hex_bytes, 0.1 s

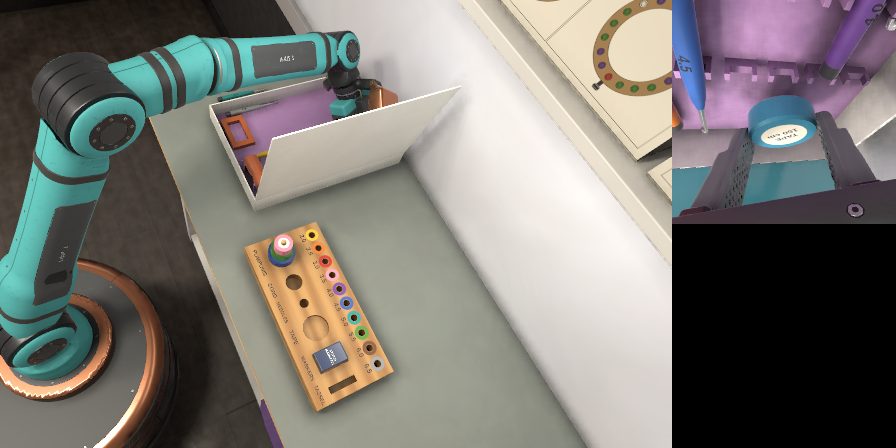R 239 911 742, 45 81 -37, 64 0 77, 50. Camera 1743, 16 87 47, 98 -18 0

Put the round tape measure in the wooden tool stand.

84970E7558177FB81DA39
